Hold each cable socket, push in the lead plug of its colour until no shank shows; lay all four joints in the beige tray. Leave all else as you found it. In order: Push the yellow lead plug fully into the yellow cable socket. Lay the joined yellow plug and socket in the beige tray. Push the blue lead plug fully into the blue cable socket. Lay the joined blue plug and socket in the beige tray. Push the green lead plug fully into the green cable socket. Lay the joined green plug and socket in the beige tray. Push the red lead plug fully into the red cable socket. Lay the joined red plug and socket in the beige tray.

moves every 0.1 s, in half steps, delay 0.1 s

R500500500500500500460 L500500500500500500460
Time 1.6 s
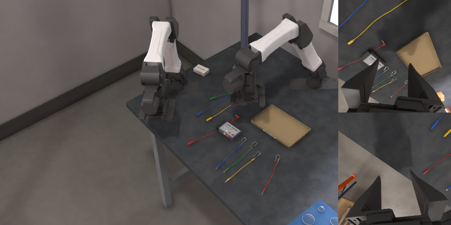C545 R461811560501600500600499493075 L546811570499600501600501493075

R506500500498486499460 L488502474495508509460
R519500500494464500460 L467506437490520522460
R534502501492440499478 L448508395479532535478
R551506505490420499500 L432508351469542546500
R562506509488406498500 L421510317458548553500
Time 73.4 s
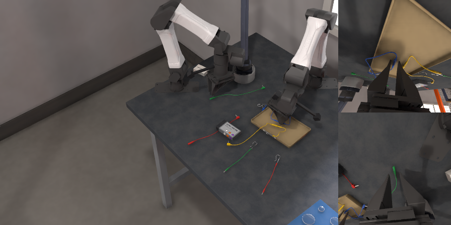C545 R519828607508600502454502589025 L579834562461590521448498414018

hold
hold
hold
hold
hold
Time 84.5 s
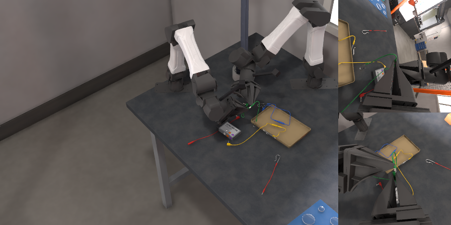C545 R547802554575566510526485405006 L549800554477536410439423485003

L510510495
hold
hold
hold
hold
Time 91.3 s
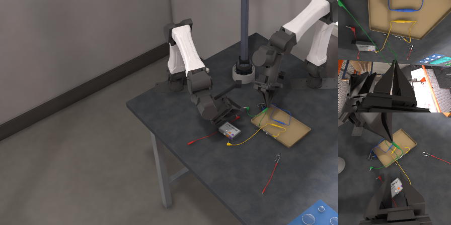C545 R540800551570571507523487404026 L564805555470580449582494443003

L563568471516444540500
L573590473505456527500
L569590480501466515500
L559576489499476508500
L542552496498484506500
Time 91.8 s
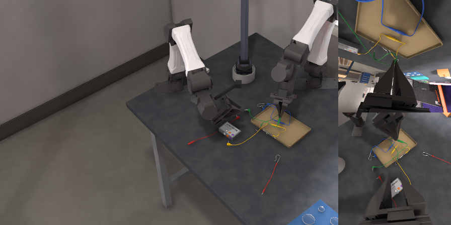C545 R540800551570571507523487404026 L578821554476583450594507467003

hold
L507506492495494507500
L499496491
hold
hold
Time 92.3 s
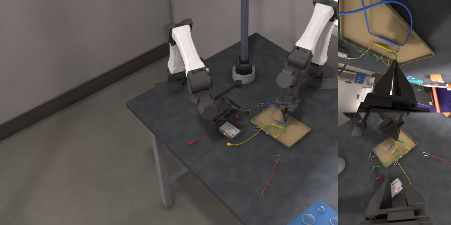C545 R540800551570571507523487404026 L580824553477583449595507470003

hold
hold
hold
hold
hold
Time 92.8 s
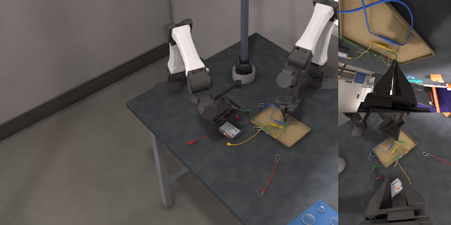C545 R540800551570571507523487404026 L580824553477583448595507470003

hold
hold
hold
hold
hold
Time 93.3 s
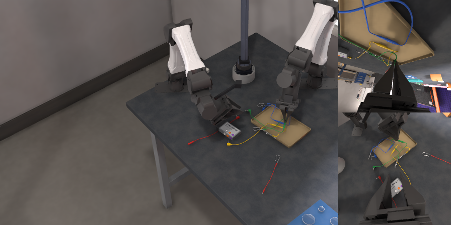C545 R540800551571571507523487404026 L580824553477583448595507470003

hold
L505502493494502504500
L512508489492506506500
L522518485
L531528485
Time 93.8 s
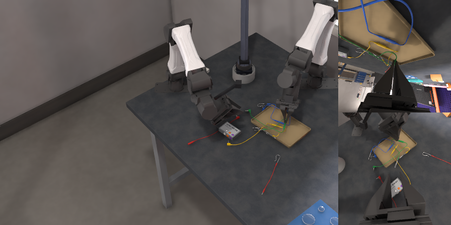C545 R540800551571571507523487404026 L582825553477582448595508470003

L530536487495506502500
L527542490497504501500
L520542497500502500500
L514540503
L509532503503502499500
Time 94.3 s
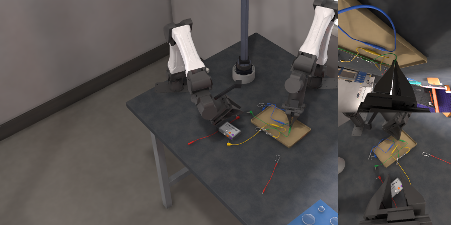C545 R540800551571571507523487404026 L587831552477582448595508469003

L505524504503502499514
hold
hold
hold
hold
